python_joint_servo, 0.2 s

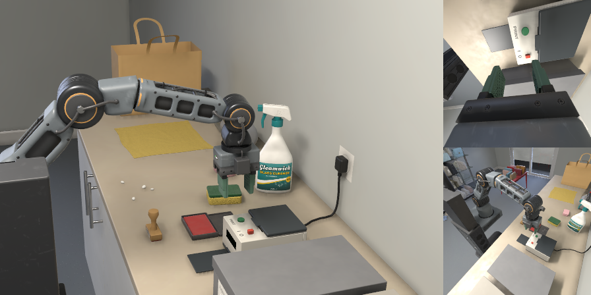R joints 97 33 70 1 75 83, -4 -540 196, 1 -3 -100, 0 -100 3, 52. Torso joints 521. Camera -1271 -56 876, 87 -31 -39, -32 -95 3
arm.servo_j([1.692, 0.584, 1.220, 0.010, 1.306, 1.446])
arm.gripper.move(0.052)
torso.move(0.521)

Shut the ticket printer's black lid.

arm.servo_j([1.696, 0.525, 1.260, 0.010, 1.325, 1.442])
arm.gripper.move(0.092)
